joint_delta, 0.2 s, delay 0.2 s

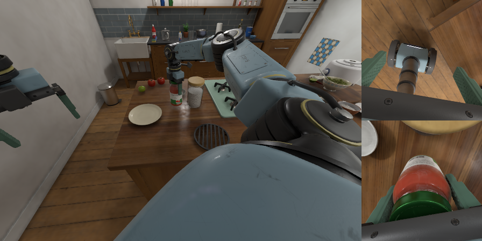R joints 103 54 -124 53 -71 78 -77, 510 -551 129, -2 -3 -100, -95 32 1, 76. L joints 106 8 -89 77 105 -97 70, 458 -14 284, 0 0 -100, 0 -100 0, 110. Torso joints 363. Camera 74 -64 499, 46 -56 -69, -77 -64 0

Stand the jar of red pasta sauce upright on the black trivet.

R517503503504495516502490 L500502500503500501501500
